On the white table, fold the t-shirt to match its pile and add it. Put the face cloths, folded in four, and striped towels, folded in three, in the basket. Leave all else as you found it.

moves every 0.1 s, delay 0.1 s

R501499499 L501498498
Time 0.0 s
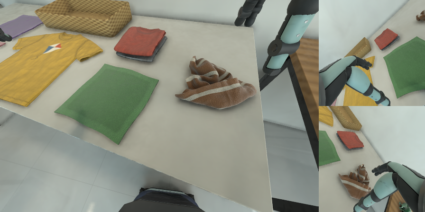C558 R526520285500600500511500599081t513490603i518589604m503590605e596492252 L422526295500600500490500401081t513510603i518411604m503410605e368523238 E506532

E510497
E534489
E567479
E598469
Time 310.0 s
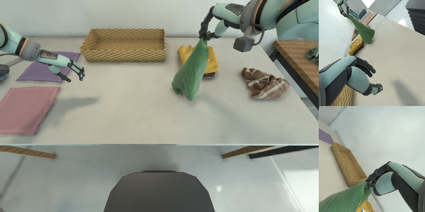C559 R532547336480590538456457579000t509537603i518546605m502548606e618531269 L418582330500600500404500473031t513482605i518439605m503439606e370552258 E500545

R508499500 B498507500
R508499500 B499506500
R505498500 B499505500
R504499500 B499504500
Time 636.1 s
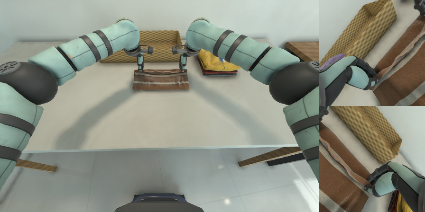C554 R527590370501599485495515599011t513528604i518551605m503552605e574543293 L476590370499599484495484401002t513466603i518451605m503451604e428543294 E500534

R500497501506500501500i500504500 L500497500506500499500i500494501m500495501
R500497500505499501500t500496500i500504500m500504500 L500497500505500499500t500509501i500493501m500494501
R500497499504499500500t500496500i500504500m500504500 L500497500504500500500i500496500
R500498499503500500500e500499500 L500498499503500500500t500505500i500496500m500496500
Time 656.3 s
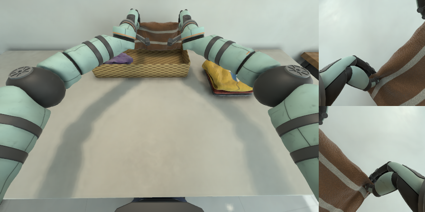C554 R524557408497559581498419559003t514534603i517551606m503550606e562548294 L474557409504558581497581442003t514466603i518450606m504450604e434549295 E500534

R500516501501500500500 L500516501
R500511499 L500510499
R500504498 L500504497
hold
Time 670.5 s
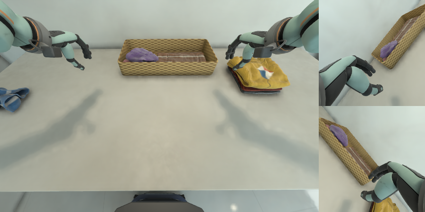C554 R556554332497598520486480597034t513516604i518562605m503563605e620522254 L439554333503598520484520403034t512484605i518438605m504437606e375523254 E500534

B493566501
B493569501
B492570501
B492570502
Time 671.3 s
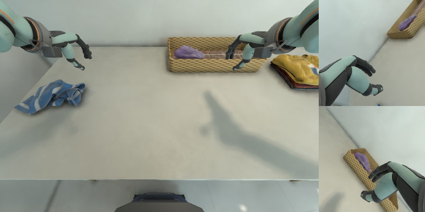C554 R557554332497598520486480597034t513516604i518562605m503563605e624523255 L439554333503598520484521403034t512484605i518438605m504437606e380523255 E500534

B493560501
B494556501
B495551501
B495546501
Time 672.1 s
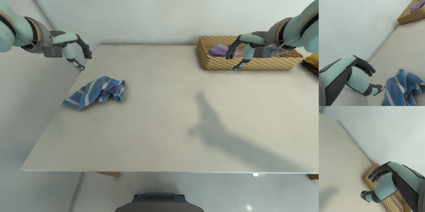C554 R557554332498598520486480597034t513516604i518562605m503563605e621523254 L440554333504598520484521403034t512484605i518438605m504437606e377523255 E500534

B499513500
hold
B500501500
B500501500
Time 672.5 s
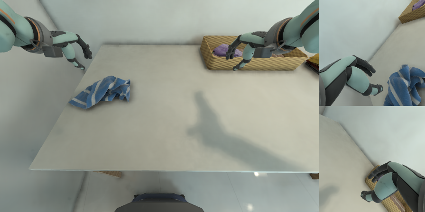C554 R557554332497598520486480597034t513516604i518562605m503563605e621523254 L439554333504598520484520403034t512484605i518438605m504437606e376523255 E500534

B500502500
B500503500
B499504500
B499505500
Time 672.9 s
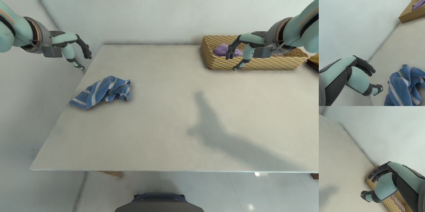C554 R557554332497598520486480597034t513516604i518562605m503563605e620522254 L439554333503598520484520403034t512484605i518438605m504437606e376523254 E500534

B500506500
B500506500
B499507500
B499508501
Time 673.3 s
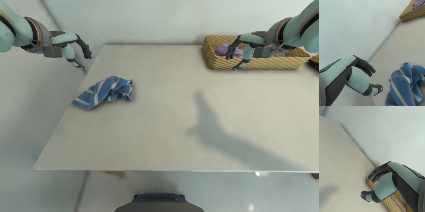C554 R557554332497598520486480597034t513516604i518562605m503563605e620522254 L439554333503598520484520403034t512484605i518438605m504437606e376523254 E500534

B499508500
B499508500
B499509500
B499510500
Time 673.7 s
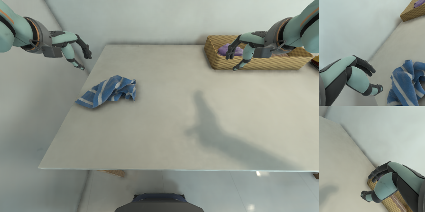C554 R557554332497598520486480597034t513516604i518562605m503563605e620522254 L439554333503598520484520403034t512484605i518438605m504437606e376523254 E500534

B499510500
B499511501
B499511501
B499510500
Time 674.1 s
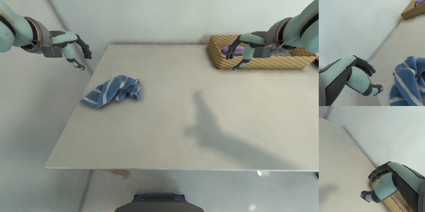C554 R557554332497598520486480597034t513516604i518562605m503563605e620522254 L439554333503598520484520403034t512484605i518438605m504437606e376523254 E500534

B499510500
B499511500
B499510500
B498510500
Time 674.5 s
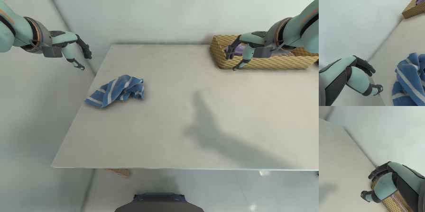C554 R557554332497598520486480597034t513516604i518562605m503563605e620522254 L439554333503598520484520403034t512484605i518438605m504437606e376523254 E500534

B498510500
B499509500
B500509500
B499508500
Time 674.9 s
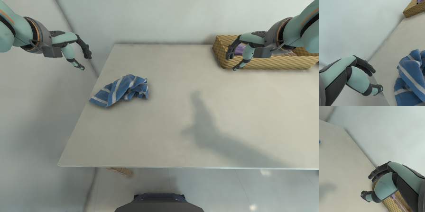C554 R557554332497598520486480597034t513516604i518562605m503563605e620523254 L439554333503598520484521403034t512484605i518438605m504437606e376523255 E500534

B499508500
B499507501
B499506501
B500505500
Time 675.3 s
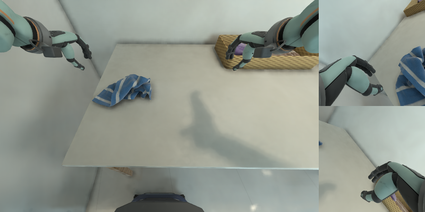C554 R557554332497598520486480597034t513516604i518562605m503563605e620522254 L439554333504598520484520403034t512484605i518438605m504437606e376523254 E500534

B500505500
B499504500
B499503500
hold
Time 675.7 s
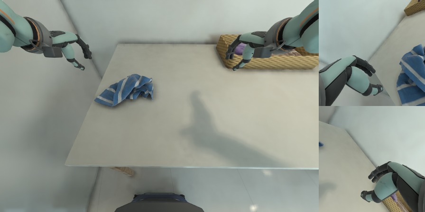C554 R557554332497598520486480597034t513516604i518562605m503563605e620522254 L439554333503598520484520403034t512484605i518438605m504437606e376523254 E500534

B500501500
hold
hold
hold
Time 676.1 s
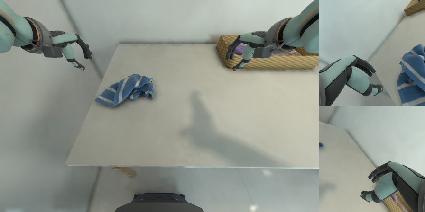C554 R557554332497598520486480597034t513516604i518562605m503563605e620523254 L439554333503598520484520403034t512484605i518438605m504437606e376523254 E500534

hold
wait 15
B500499503
B501494513
B502487528
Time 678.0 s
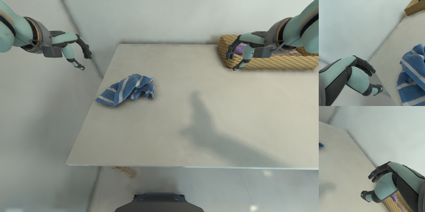C554 R557554332497598520486480597034t513516604i518562605m503563605e620522254 L439554333503598520484520403034t512484605i518438605m504437606e376523255 E500534

B504481544
B506476556
B506472563
B506471566
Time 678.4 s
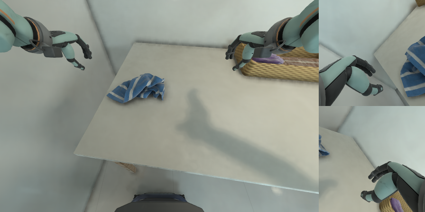C554 R557554332497598520486480597034t513516604i518562605m503563605e620523251 L439554333504598520484520403034t512484605i518438605m504437606e376523257 E500534

B506472564
B506475558
B505480548
B503486533
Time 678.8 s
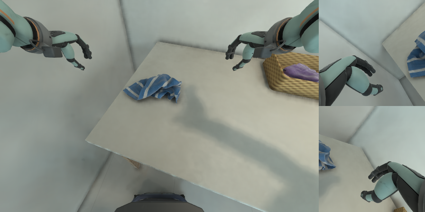C554 R557554332497598520486480597034t513516604i518562605m503563605e620522254 L439554333503598520484520403034t512484605i518438605m504437606e375523254 E500534

B501493516
hold
hold
hold
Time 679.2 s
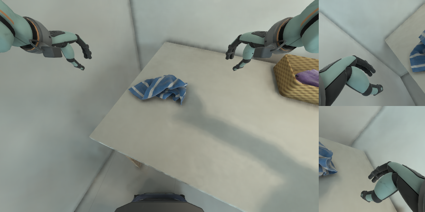C554 R557554332497598520486480597034t513516604i518562605m503563605e620522254 L439554333503598520484521403034t512484605i518438605m504437606e376523254 E500534

hold
hold
hold
hold
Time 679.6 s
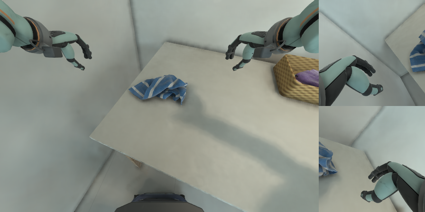C554 R557554332497598520486480597034t513516604i518562605m503563605e620522254 L439554333503598520484520403034t512484605i518438605m504437606e376523254 E500534

R495499501499499500500
R489500503497498499500
R482502506495496498500
R477504509494495498500
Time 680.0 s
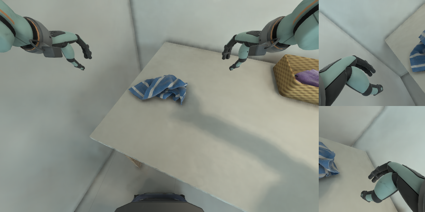C554 R552555334498599515482485597034t513516604i518562605m503563605e617523259 L439554333503598520484520403034t512484605i518438605m504437606e376523255 E500534

R472505510492494498500
R469505511491493498500
R468506512491492498500
R467507511492492498500
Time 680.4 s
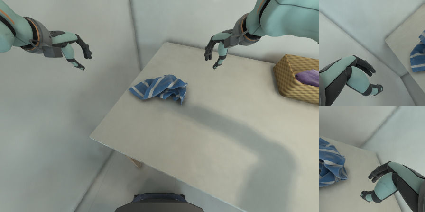C554 R539558339500600502472499596034t513516604i518562605m503563605e607523272 L439554333503598520484520403034t512484605i518438605m504437606e376523254 E500534

R468508511492492498500
R469509511491493498500i500501500
R468510511492493497500t500505500i500498500m500499500
R469510510494492496500t500501500i500499500
